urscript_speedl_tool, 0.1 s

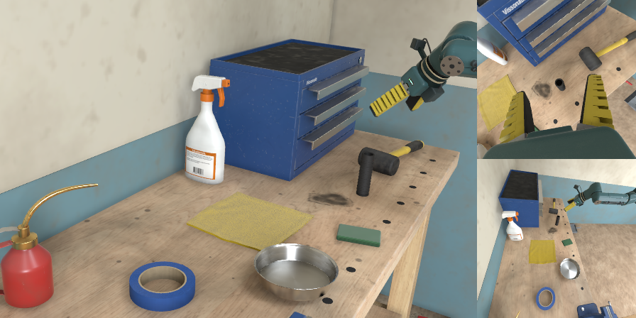R 371 334 1226, -36 76 54, 83 0 55, 92. Base. Camera 1386, 2 36 93, 100 -6 0

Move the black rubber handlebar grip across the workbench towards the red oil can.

speedl(in_tool([-0.062, 0.000, 0.070, 0.00, 0.00, 0.00]), a=5)
rq_move(0)
set_base([0.000, 0.000, 0.00])
